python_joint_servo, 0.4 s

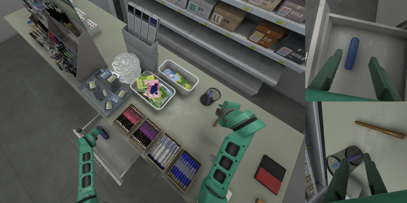R joints 3 -11 30 100 144 104 51, 538 -276 493, 55 -9 -83, -84 -8 -54, 30. L joints 41 -46 24 94 151 52 16, 210 475 202, 23 44 -87, 89 -47 0, 56. Torso joints 263. Base. Camera 254 17 1057, 36 11 -93, 30 -95 0
right.servo_j([0.045, -0.184, 0.527, 1.741, 2.506, 1.814, 0.887])
right.gripper.move(0.030)
left.servo_j([0.712, -0.803, 0.413, 1.644, 2.641, 0.911, 0.276])
left.gripper.move(0.056)
torso.move(0.263)
base.move(0.000, 0.000, 0.000)

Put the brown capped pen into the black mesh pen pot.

right.servo_j([0.044, -0.286, 0.551, 1.780, 2.463, 1.784, 0.404])
